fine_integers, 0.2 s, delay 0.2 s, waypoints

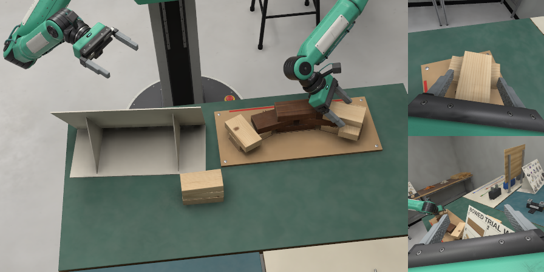R 507 -163 370, 66 73 -15, 74 -67 -4, 110. L 561 480 88, 34 65 -67, 88 -47 0, 88. Base. Camera 1701 -15 1516, -62 3 -79, 12 99 -5
50662,-16282,36977,-18724,-7935,-15911,11000,56066,47985,8830,-21809,-13119,-9595,8760,0,0,0

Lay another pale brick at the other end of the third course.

50640,-16339,36984,-18713,-7935,-15923,11000,57773,45744,13244,-22615,-12151,-10011,8950,-20,8,2
